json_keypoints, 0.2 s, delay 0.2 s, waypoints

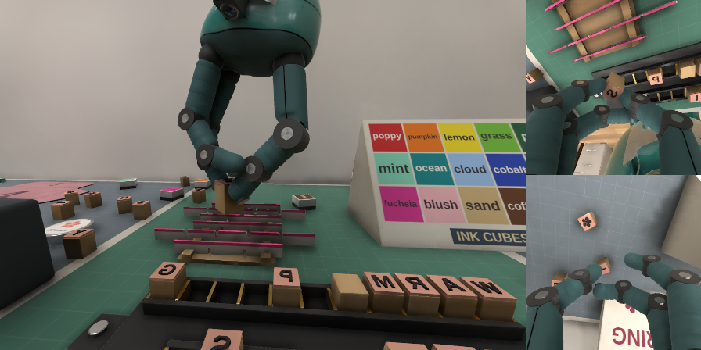R 527 -438 80, 0 1 -100, -25 97 1, 7, tips 0 -21 146, 12 20 147, -12 -13 126. L 329 49 94, -13 21 -97, -38 -91 -14, 0, tips 0 14 145, 12 -15 147, -12 11 127. Base. Camera 183 8 125, 98 9 -19, 9 -100 0
{"right": {"points": [527.2, -438.6, 199.7, 530.1, -450.7, 79.5, 523.4, -424.3, 79.8], "thumb": [0.0, -21.0, 145.7], "index": [11.5, 19.6, 146.5], "middle": [-11.5, -12.8, 126.1]}, "left": {"points": [344.6, 24.2, 210.0, 324.7, 40.2, 92.3, 332.4, 58.4, 95.2], "thumb": [0.0, 13.5, 145.3], "index": [11.5, -14.8, 146.6], "middle": [-11.5, 11.4, 127.2]}, "base": [0.0, 0.0, 0.000]}

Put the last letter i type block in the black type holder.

{"right": {"points": [554.0, -441.8, 183.6, 556.3, -455.2, 63.5, 552.5, -427.9, 63.6], "thumb": [0.0, -21.6, 145.5], "index": [11.5, 19.5, 146.6], "middle": [-11.5, -12.8, 127.6]}, "left": {"points": [278.7, -36.1, 190.6, 272.1, -12.1, 72.7, 289.4, -1.5, 75.7], "thumb": [0.0, 3.5, 141.0], "index": [11.5, -5.7, 143.1], "middle": [-11.5, 13.1, 125.9]}, "base": [-0.1, 0.2, 0.000]}
